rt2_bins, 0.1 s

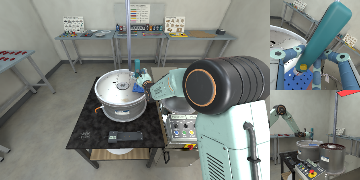R 681 171 323, 96 26 -12, 26 -97 1, 23, tips 0 -33 146, 7 11 141, -8 11 142. Base. Head -1 43. Camera 58 209 737, 74 -1 -68, -2 -100 0

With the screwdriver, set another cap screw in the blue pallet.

0 128 123 137 129 128 126 240 128 128 128 128 128 128 128 128 128 128 128 128 128 128
